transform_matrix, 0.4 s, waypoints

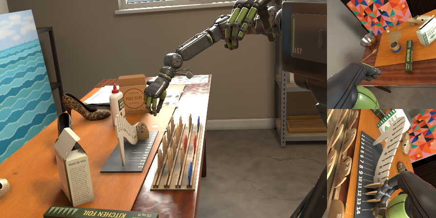R 453 -490 123, 13 -19 -97, 87 49 2, 13, tips 15 33 125, 24 60 126, 6 61 125, -10 40 66, -21 40 59. L 443 183 484, 0 0 -100, -100 0 0, 96, tips 15 12 123, 21 -106 124, 4 -106 125, -13 -107 122, -28 -104 102. Base. Camera 967 943 625, -34 -89 -31, -92 38 -8
right matrix: -0.477 0.870 0.126 0.453 0.850 0.493 -0.189 -0.490 -0.226 0.017 -0.974 0.123; gripper: 0.013; thumb: 0.015 0.033 0.125; index: 0.024 0.060 0.126; middle: 0.006 0.061 0.125; ring: -0.010 0.040 0.066; little: -0.021 0.040 0.059
left matrix: 0.000 -1.000 -0.002 0.443 -1.000 0.000 0.000 0.183 0.000 0.002 -1.000 0.484; gripper: 0.096; thumb: 0.015 0.012 0.123; index: 0.021 -0.106 0.124; middle: 0.004 -0.106 0.125; ring: -0.013 -0.107 0.122; little: -0.028 -0.104 0.102
base: 0.000 0.000 0.000

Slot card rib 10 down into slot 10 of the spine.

right matrix: -0.044 0.998 0.042 0.382 0.975 0.052 -0.217 -0.490 -0.218 0.031 -0.975 0.124; thumb: 0.014 0.032 0.125
left matrix: 0.000 -1.000 -0.003 0.443 -1.000 0.000 0.000 0.183 0.000 0.003 -1.000 0.484
